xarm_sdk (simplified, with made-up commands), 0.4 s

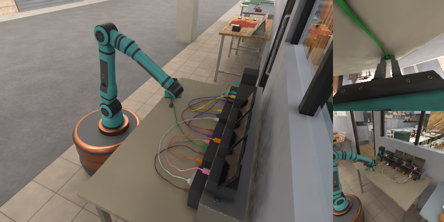R 561 2 17, -21 70 -68, -96 -28 0, 15. Camera 773 -1183 783, -17 79 -60, 98 22 1
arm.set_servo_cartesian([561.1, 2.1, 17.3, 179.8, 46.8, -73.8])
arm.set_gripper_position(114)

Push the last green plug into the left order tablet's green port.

arm.set_servo_cartesian([571.6, -11.0, 60.4, 179.7, 46.8, -80.5])
arm.set_gripper_position(0)
